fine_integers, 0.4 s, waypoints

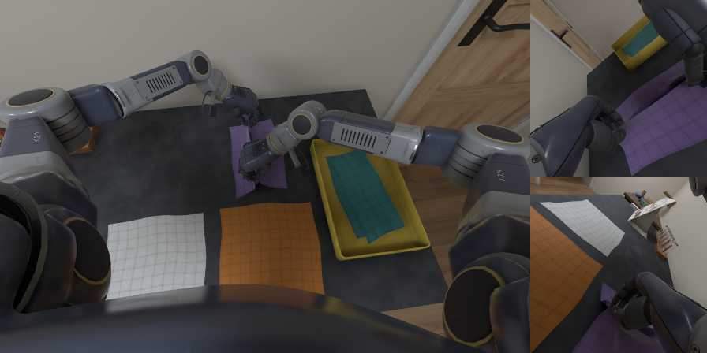R 382 61 52, 0 1 -100, -23 97 1, 0, tips 16 43 122, 21 57 125, 4 56 124, -13 54 121, -28 55 109. L 564 110 49, 0 0 -100, -25 97 0, 1, tips 16 -43 122, 21 -58 125, 4 -60 125, -13 -55 122, -28 -57 110. Base. Head 6 64. Camera 96 7 652, 43 4 -90, 10 -99 0
38157,6089,5247,-3685,31169,199,0,1586,4305,12179,2144,5734,12460,440,5597,12440,-1269,5355,12117,-2808,5515,10928,56423,11027,4867,-3920,31144,-21,102,1551,-4287,12227,2082,-5796,12471,357,-5982,12468,-1255,-5500,12206,-2779,-5670,10962,0,0,0,1007,11201

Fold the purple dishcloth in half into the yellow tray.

38155,6027,6115,-3688,31176,197,0,1703,5438,11705,2021,4912,12140,452,5314,12320,-1269,5426,12113,-2800,5510,10929,56462,11074,5789,-3919,31143,-24,0,1713,-5462,11720,2078,-4999,12147,388,-5522,12283,-1253,-5473,12199,-2771,-5666,10963,0,-8,-2,1007,11189
